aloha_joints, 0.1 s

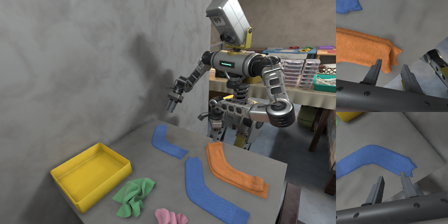R joints 18 36 -32 131 21 -94 42, 423 -176 144, 57 5 -82, 9 -100 0, 36. L joints 63 45 -93 126 60 -83 50, 306 136 66, 3 -1 -100, -54 -84 0, 46. Torso joints 447. Base. Camera 850 722 637, -37 -81 -45, -89 46 -8
[1.091, 0.790, -1.622, 2.198, 1.040, -1.446, 0.881, 0.42, 0.311, 0.632, -0.567, 2.292, 0.362, -1.632, 0.731, 0.33, 0.447, 0.000, 0.000, 0.000]

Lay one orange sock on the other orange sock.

[1.090, 0.785, -1.620, 2.196, 1.063, -1.460, 0.906, 0.42, 0.311, 0.632, -0.567, 2.292, 0.362, -1.631, 0.731, 0.33, 0.447, 0.000, 0.000, 0.000]
